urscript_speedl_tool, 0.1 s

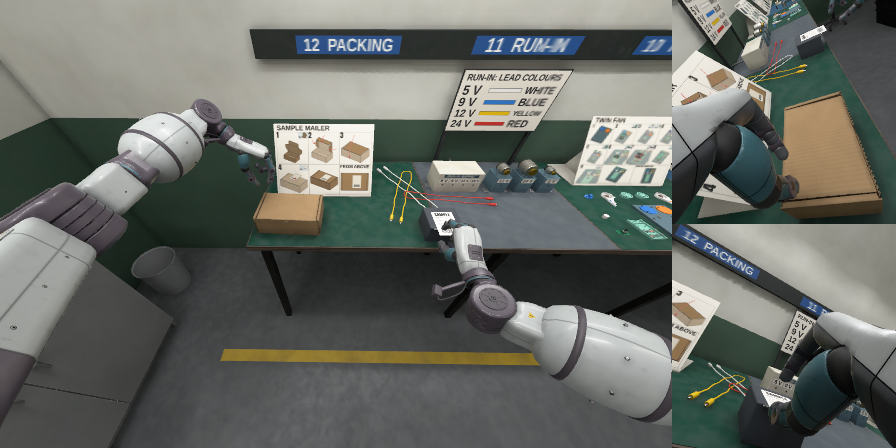R 332 519 450, 1 63 78, 20 -76 61, 16, tips 21 33 153, 23 84 155, 8 54 93. L -267 477 683, 8 99 -11, -97 5 -23, 13, tips 22 -34 154, 23 -81 155, 8 -54 93. Base. Head 0 46. Camera 646, 0 72 70, 100 0 0

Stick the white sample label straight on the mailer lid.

speedl(in_tool([-0.157, 0.030, -0.007, -0.24, 0.01, 0.04]), a=5) # right
rq_move(220) # right
set_thumb([0.000, 0.000, 0.000]) # right
set_index([0.000, 0.000, 0.000]) # right
set_middle([0.000, 0.000, 0.000]) # right
speedl(in_tool([-0.004, 0.027, -0.012, -0.15, -0.24, 0.60]), a=5) # left
rq_move(227) # left
set_thumb([0.000, 0.000, 0.000]) # left
set_index([0.000, 0.000, 0.000]) # left
set_middle([0.000, 0.000, 0.000]) # left
set_base([0.000, 0.000, 0.00])
set_head([0.00, 0.00])
